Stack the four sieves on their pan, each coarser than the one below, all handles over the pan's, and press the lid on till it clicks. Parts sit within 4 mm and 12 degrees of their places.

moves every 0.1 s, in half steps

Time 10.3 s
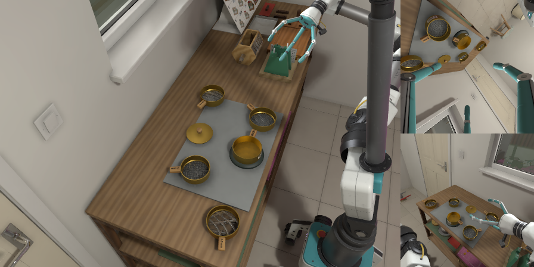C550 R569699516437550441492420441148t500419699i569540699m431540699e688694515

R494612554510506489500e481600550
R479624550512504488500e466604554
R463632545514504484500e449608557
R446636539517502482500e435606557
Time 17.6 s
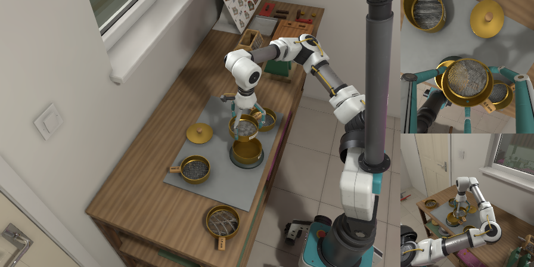C550 R528754467499600501542500591114t500438699i554532699m444533699e593703525

R533504422500414500500
R527512437500436500500
R521518452500456498500
R512522471
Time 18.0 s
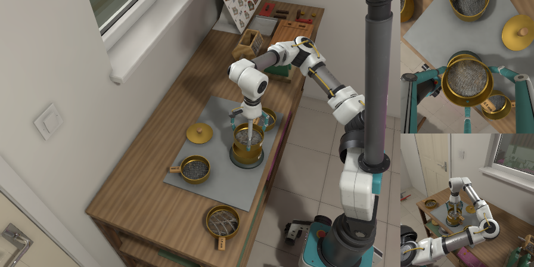C550 R532756458499600501508499600114t500438699i554532699m444533699e588704523

R506520485
R503518494
R503512496
R502508498
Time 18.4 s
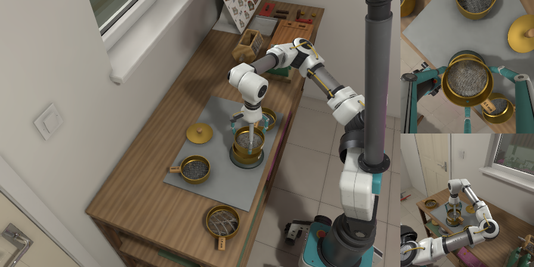C550 R532759457500600501505499600114t500438699i554532699m444533699e587705523

R501504496
R500502498
hold
hold
hold
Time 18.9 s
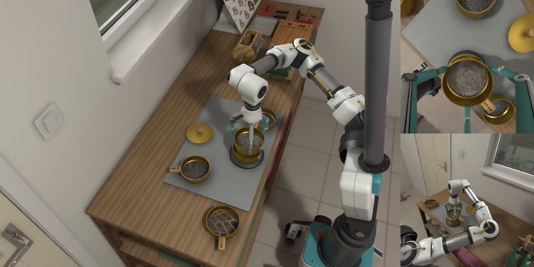C550 R532760457500600500506500600114t500438699i554532699m444533699e587706523

hold
R499498494
R495500491
R492502489
R489504490
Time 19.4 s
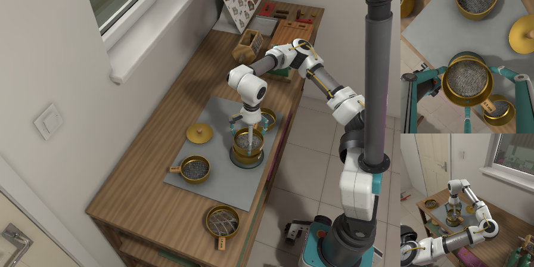C550 R531761456500600500506500600114t500438699i554532699m444533699e587706523

R493506493
R497508495i453474492m547469492
R501510496
R503512496
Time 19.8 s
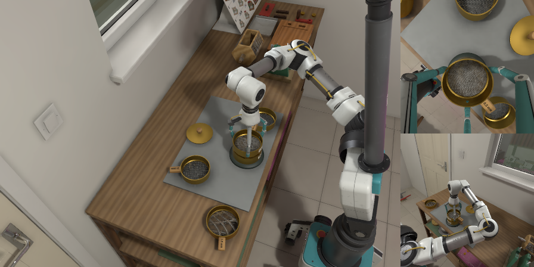C550 R530763456500600500506500600114t500438699i553533699m444533699e585707522

R502512498
R502512498
R500512498
R501512496
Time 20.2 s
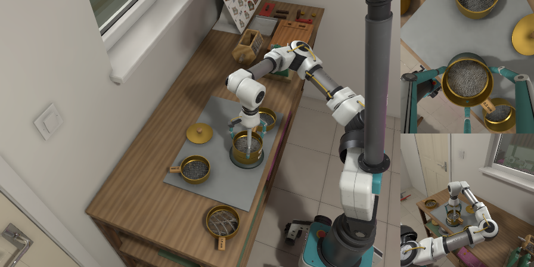C550 R530765456500600500506500600114t500438699i553533699m443533699e586708523

R501510496i454473492m547470492
R501508496
R500496498500500500500
hold
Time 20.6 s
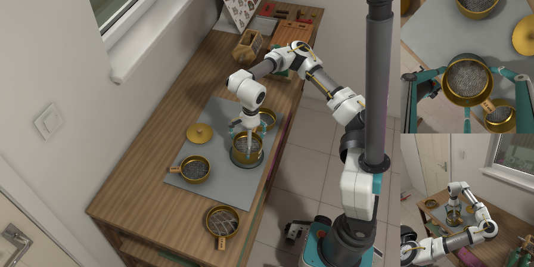C550 R530765455499600500506500600114t500438699i553533699m443533699e586709523

hold
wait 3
R503500496t499529499i463478496m538477496
Rt500511500i486491500m515491500
Rt500499500i501500500m499500500
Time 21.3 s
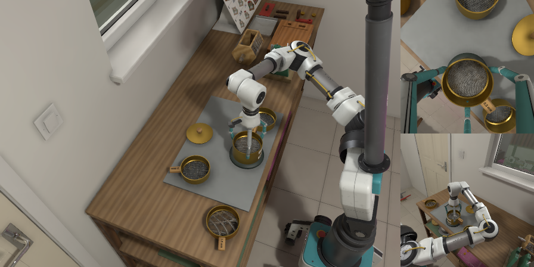C550 R530765456499600500506500600115t500438699i554533699m443534699e586709523

R500500498t500499500i501501500m499500500
R500496498t500498500i501501500m499500500
R500490498t500498500i501501500m499501500
R501466494t500495500i504502500m496502500
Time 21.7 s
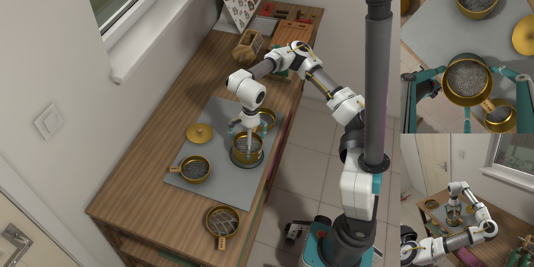C550 R530765456499600500506500600121t500434699i556534699m441535699e586709523

R496442483500502500500t500489500i509504500m491505500
R484430445500514502500t500486500i513506500m488507500
R467436402499528508500m491505500
R457458363495548522500m497501500e435448432
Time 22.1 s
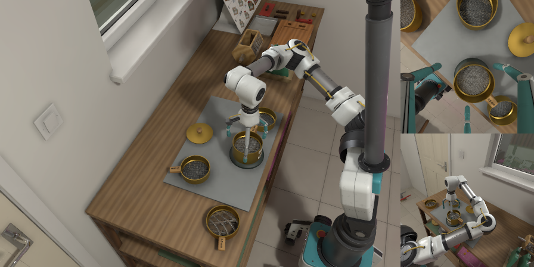C550 R527755447497600500515501599149t500420699i569540699m429542699e581703518

R453478344488562539500m501499500
R456498338477572549500t500500501i501500500
R457510336466576552500
R452520338460576537500
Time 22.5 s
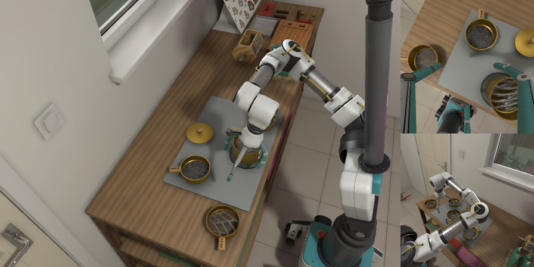C550 R517755421471596495550519585148t500420700i570541699m430540699e571695507

R446526337460574514500
R440532336470576486500e403504371
R436538337481576461500e393510331
R437544348496574445500
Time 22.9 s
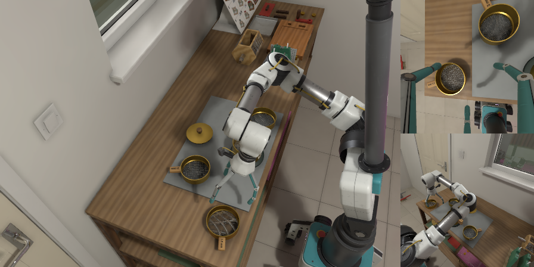C550 R507760394476597492581524553148t500420700i570541699m430540699e556695487

R444550365506570442500
R460552399510554457500
R477548434508536475500
R491532466
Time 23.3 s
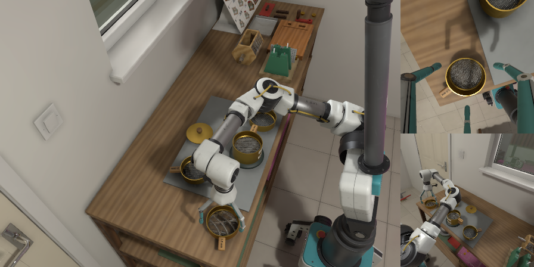C550 R502769379499600500596501527148t500420700i570541699m430540699e544699459

R496516487501508496500
hold
hold
hold
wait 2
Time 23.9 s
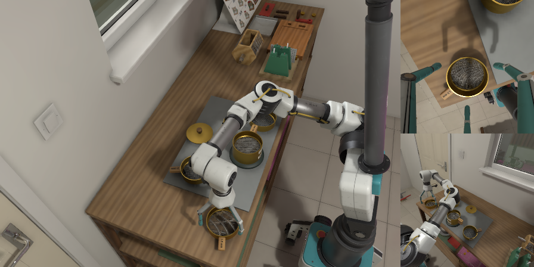C550 R502770378500600500597499525148t500420700i570541699m430540699e543701457

R502498500
hold
R502498502
hold
hold
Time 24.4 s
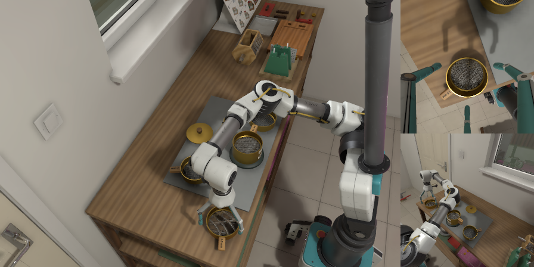C550 R502770379500600500597500525148t500420700i570541699m430540699e543701457

hold
hold
R503520496
R503542496t500502500i497498500m503498500
R503554496t500508500i492495500m508495500
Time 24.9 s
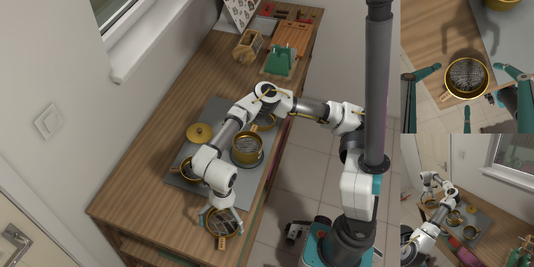C550 R502774378500600500597499525145t500421700i568540699m432539699e543702457

R502548498t500511500i489494500m511494500
R502532498t500511500i489494500m511494500
Rt500511500i489494500m511494500
Rt500511500i489493500m511494500
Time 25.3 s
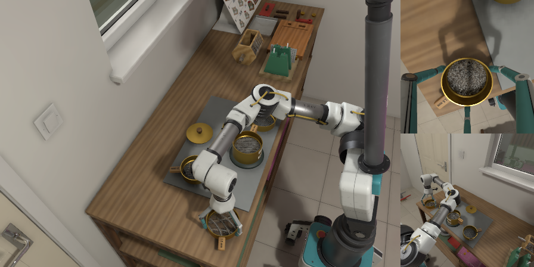C550 R502779378500600500597500525118t500434700i556532699m443533699e542706458

Rt500499500i499499501m501499501
Rt500512500i482490500m518489500
Rt500527499i464479497m536478497
Rt500539496i451472491m549471491
Rm549471492
R502490500
R504476503
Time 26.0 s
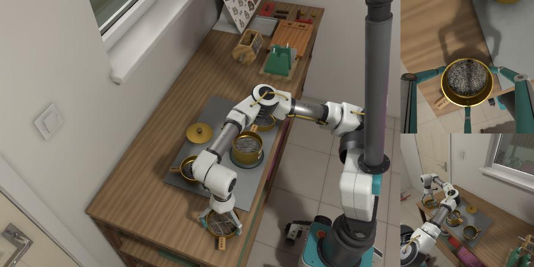C550 R502779379501600500597499525114t500437699i554532699m445533699e542706458

R508456515500492502500m548469491
R514440532500478502500
R520432555500458500500
R528432575500434500500
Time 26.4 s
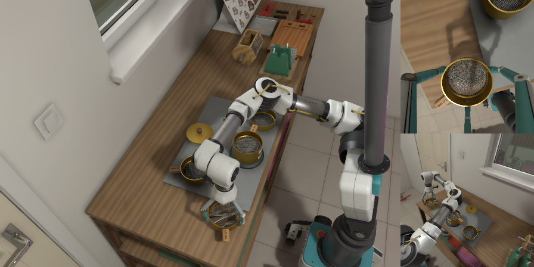C550 R504770384500600500592500539114t500437699i553532699m445533699e544702462

R532434587500412500500
R535438596500396500500
R536442600500386498500
R538448602502382498500
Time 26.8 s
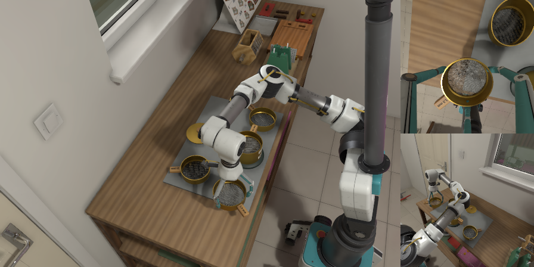C550 R509761400500600500556500583114t500437699i553532699m445533699e549700477

R538452604502380498500
R540454605502380498500e546504589
R538456604502380498500e558486589
R539458607502380498500e564484588
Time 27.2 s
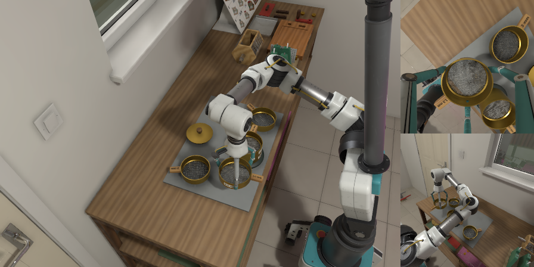C550 R516754418500600500493500600114t500437699i553532699m445533699e557700491

R539460607500380498500e571474583
R539464607500380498500e577484586
R537468606500380498500e582480580
R539472607502380498500e578494576
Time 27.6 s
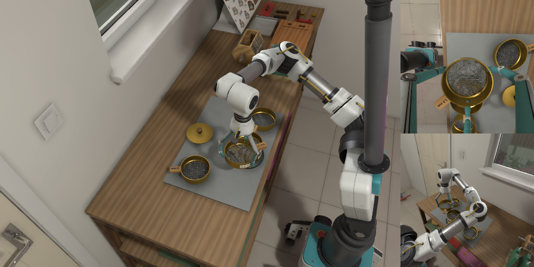C550 R522748435500600500432500573114t500437699i553532699m445533699e569696505

R540476605502382498500e583490570
R536482600502390498500e579504568
R534492590500404498500e572508559
R527504577500424498500e566508550
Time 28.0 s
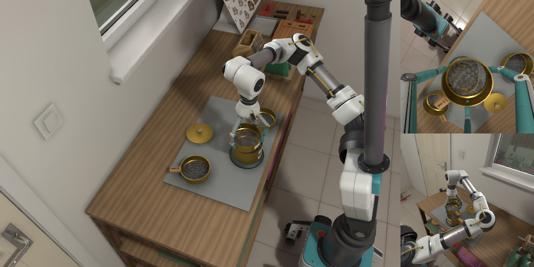C550 R528746452500600500403500522114t500437699i553532699m445533699e582695516

R520514555500448498500e551510538
R514522532502472500500e533510525
R508522513502488500500
R504522503
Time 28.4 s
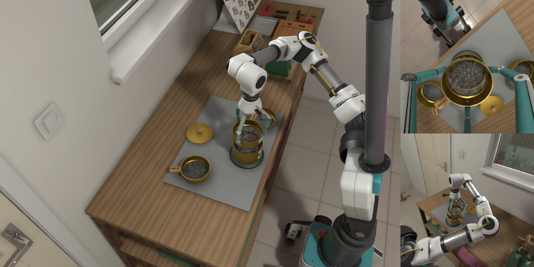C550 R530750458500600500400500505114t500437699i553532699m445533699e589696521

R500514500
R500508498
R501504496
hold
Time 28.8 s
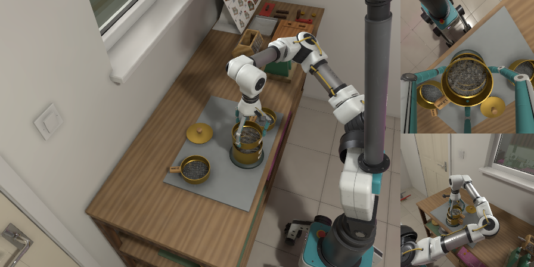C550 R530752458500600501400500505114t500437699i553532699m445533699e589698521

hold
hold
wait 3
R503498492i452473491m547468491
R506500489
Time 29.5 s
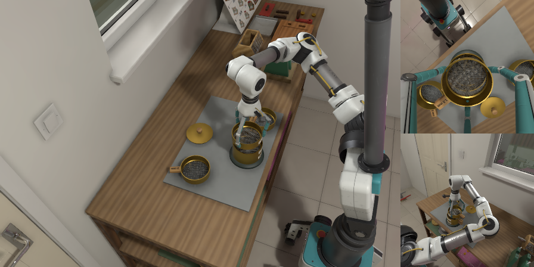C550 R530752458500600501400500505114t500437699i553532699m444533699e589698521

R508502485
R508502485
R506504487i454472491m548470492
R503506490
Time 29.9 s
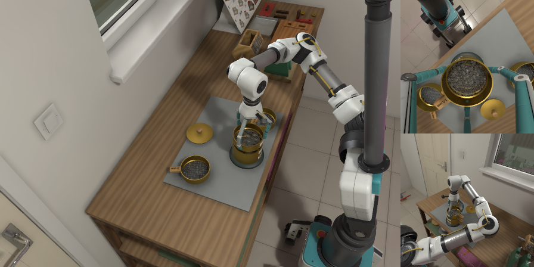C550 R531753456500600501400500505114t500437699i553532699m444533699e588698521

R503510494
R503510496
R500512498
R500512498
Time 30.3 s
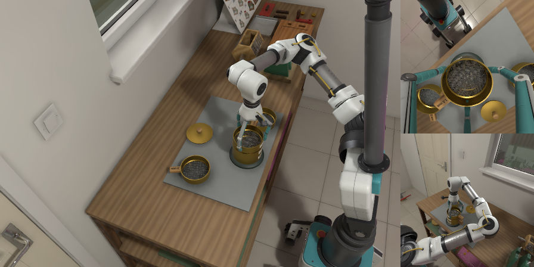C550 R531756456500600501400500505114t500437699i553532699m444533699e588699521

R500512498
R502512498
R503512496
R501510496
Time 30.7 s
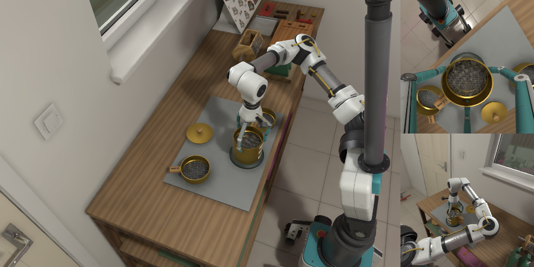C550 R531757456499600500400499505114t500437699i553532699m444533699e588700522

R500496498
R500496498
hold
hold
hold
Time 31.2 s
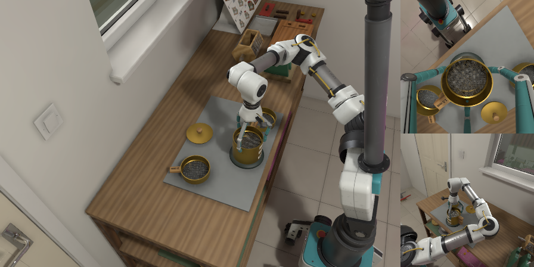C550 R531757456500600500400500505114t500437699i553532699m444532699e588700522

hold
Rt499530499i463477495m539476495
R500500498t500511500i486491500m515491500
Rt500499500i501500500m499500500
Rt500499500i501501500m499501500
R501496496t500499500i501501500m499501500
R501490496t500498500i501501500m499501500
R497466495t500495500i505502500m496502500
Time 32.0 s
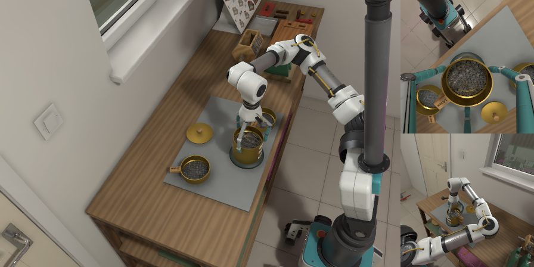C550 R531757456500600501400500505121t500433699i555534699m441534699e588700522

R485440490t500490500i510504500m491505500
R447424476499502504500t500487500i513506500m488507500
R407422458501502510500i510505500m492504500e445460444
R372438446500504530500e449460444
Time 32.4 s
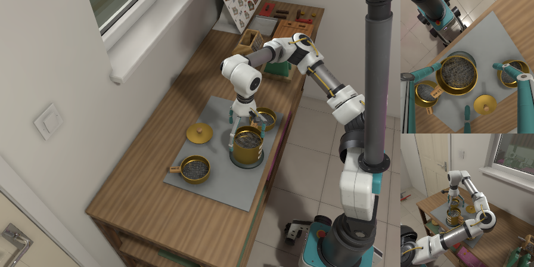C550 R521746452497600500400497506148t500420699i569540699m430541699e583695517

R357456437501506551500
R351482436498508560500
R349508436496508556500
R351544440494508527500
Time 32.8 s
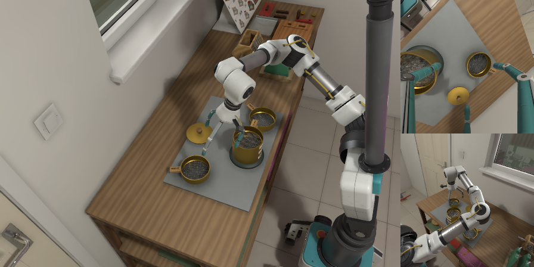C550 R495743442469595500406469511149t500419699i570541699m430540699e576691509

R358576446495508495500
R383602457497508461500
R411614469500508441500t500500501
R448604481501506448500
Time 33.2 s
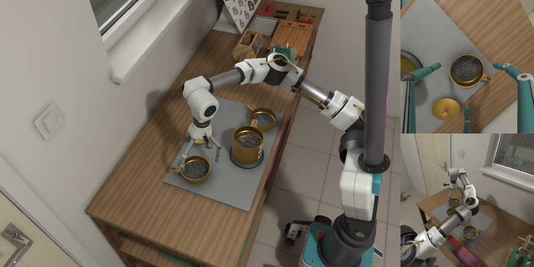C550 R478760436489599500402490515149t500419699i570541699m430540699e558699493

R475582488501504466500
R493548495
hold
hold
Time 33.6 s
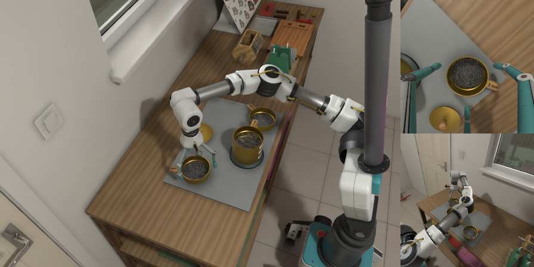C550 R476768435500600500401500516149t500419700i570541699m430540699e551706484

hold
hold
R501522496
R503544496t500502500i497498500m503498500
R503556496t500507500i492495500m508496500
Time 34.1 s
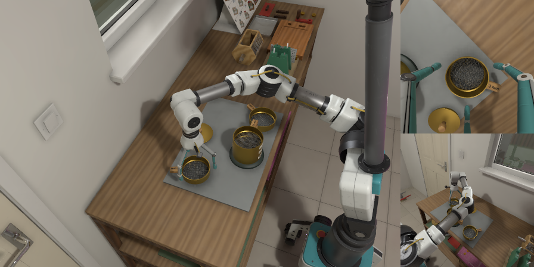C550 R476771435500600500401500516148t500420700i569540699m431540699e551707485

R500550498t500511500i489493500m511494500
R500532498t500511500i489493500m511494500
Rt500511499i489494500m511493500
R502506498t500511499i489494500m511493500
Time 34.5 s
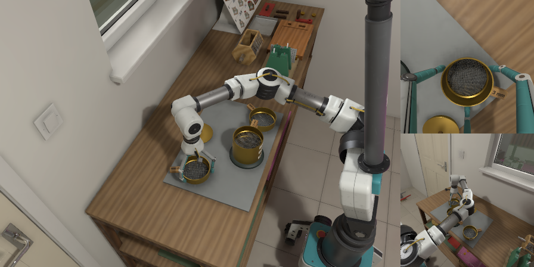C550 R476778435500600500401500516122t500432700i557533699m442534699e550711486

Rt500512500i500500501m501500500
Rt500512501i483490501m517490501
Rt500525499i464479497m536479497
Rt500535496i448469490m551469491
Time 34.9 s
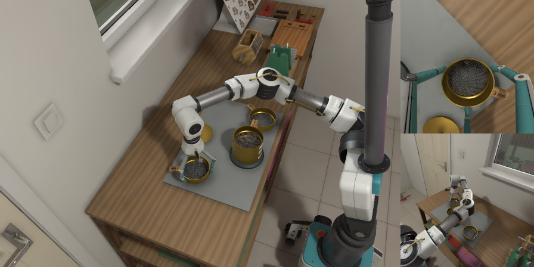C550 R477778435500600500401500516116t500437699i556533700m444533699e550711486

Rt500536496i449471490m550471491
R501488496i449472491m551472491
R501468496t500535497
R506438499500512500500i450472491
R520408503500528500500
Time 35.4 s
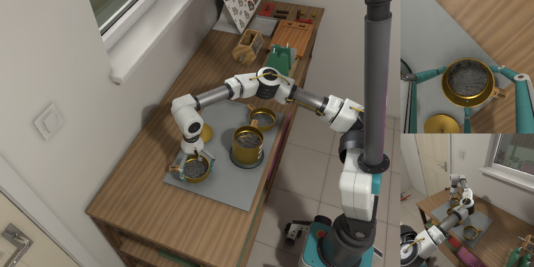C550 R476775435500600500402500518114t500439699i555532699m444532699e551709485

R539390512500554500500e524440516
R562386521500580500500e538436534
R583394528500600500500e552434550
R598402534500610500500i450473491m551473491
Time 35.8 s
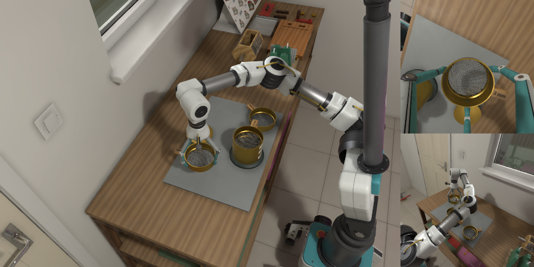C550 R484757438500600500415500553114t500439699i555532699m444532699e556699490

R608414538500616500500
R615424541500618498500
R621434543500618498500
R625442544500618498500e593458570
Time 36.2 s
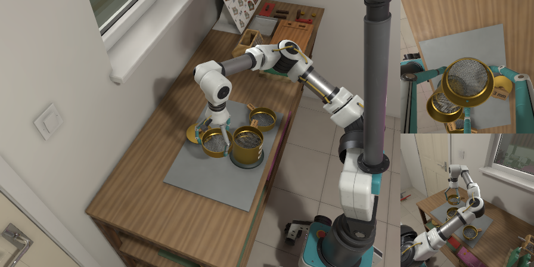C550 R502745445499600500465500594114t500439699i555532699m444533699e569690502

R625452544500618498500i449474491m551474491e601462571
R625464544500616498500e604466565
R617480541500606498500
R604498537500590498500
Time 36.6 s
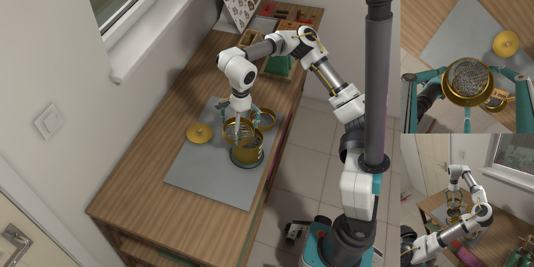C550 R523739453500600500528500596114t500439699i555533699m444533699e586684512

R579512525500564498500
R550524515500538498500
R525528506i449474491m551475491
R510524501
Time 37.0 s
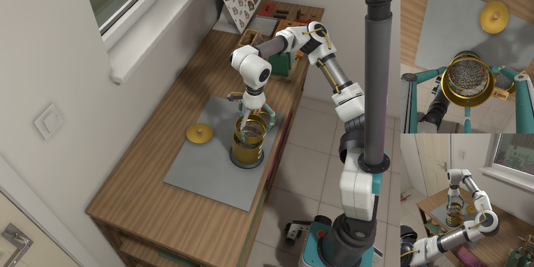C550 R533742456500600500554500584114t500439699i555533699m444533699e595685518

R502516498
R501510496
R501506496
hold
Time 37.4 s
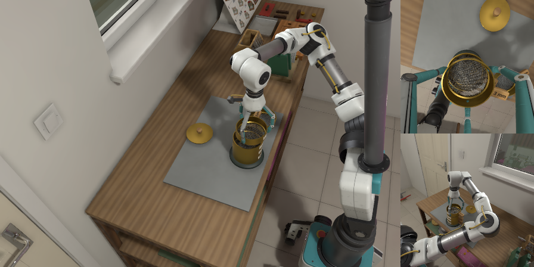C550 R533745456500600500554500584114t500439699i555533699m445533699e594686519

Ri449475491m552476491
hold
hold
R498498498
R495500495
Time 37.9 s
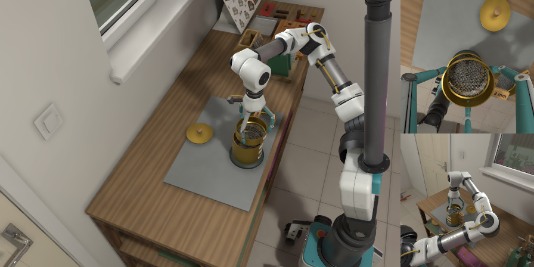C550 R533745456500600500554500584114t500440699i556533699m445534699e594686519

R491502495i448476491
R489502492
R489502492
R491504495
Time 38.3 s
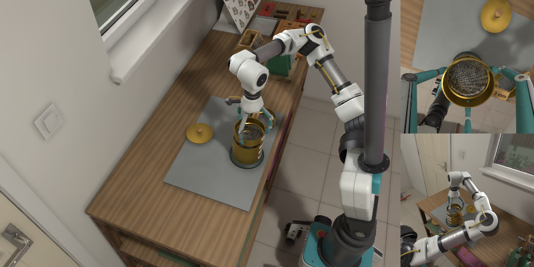C550 R531746456501600500554500584114t500440699i555534699m445534699e593686518

R495508495
R498510498
R501512496
R501512496
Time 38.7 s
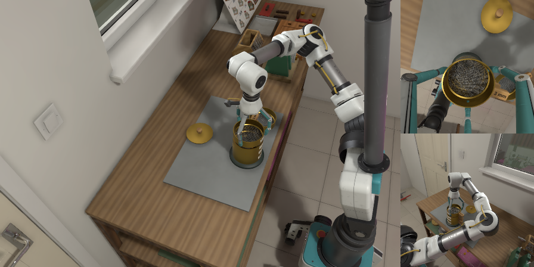C550 R531748456501600500554500584114t500440699i555534699m445534699e592687518

R501512496
R500512498t500532498i448477491m552476492
R500512498
R502512498
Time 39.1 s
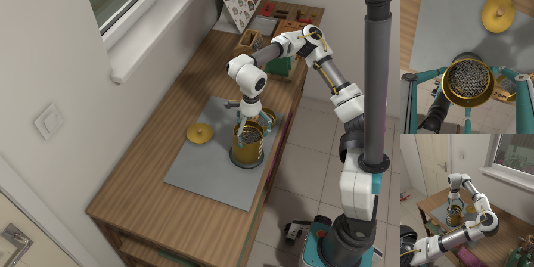C550 R530750456500600500554500584114t500440699i555534699m445534699e592688519

R502510498
R500496498
R500496498
hold
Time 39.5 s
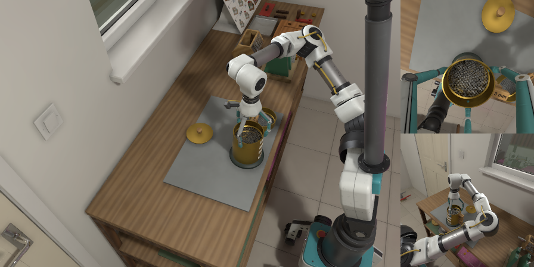C550 R530750456501600500554499584114t500440699i555534699m445535699e592688519

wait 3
R502500498t500516500i473488499m527488499
Rt500499500i500500501m500500501
Ri501500500m499500500
Rt500499500i501501500m499501500
R500496498t500499500i501501500m499501500
R500490498t500498500i501501500m498501500
